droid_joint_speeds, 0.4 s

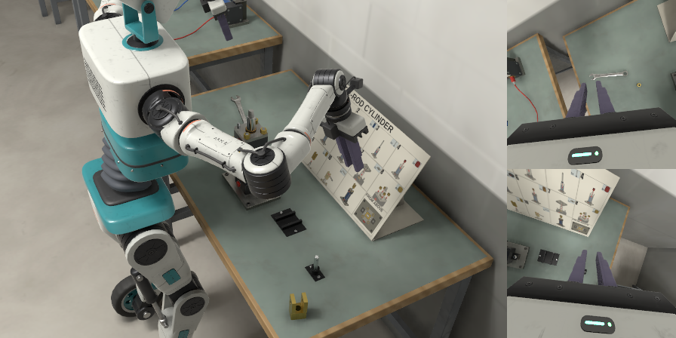R joints 120 75 -107 114 -96 88 27, 463 -401 312, 31 -13 -94, 16 -97 18, 23. L joints 102 73 -88 116 -98 90 30, 468 368 310, 33 10 -94, -18 -97 -16, 23. Torso joints 385. Base. Camera -292 -1310 1278, 35 68 -65, 89 -45 1

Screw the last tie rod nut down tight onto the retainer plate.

[-0.02, 0.04, 0.01, -0.05, 0.00, -0.03, -0.12, 0.82, 0.00, 0.00, 0.00, 0.00, 0.00, 0.00, 0.00, 0.82, 0.000, 0.000, 0.000, 0.000]
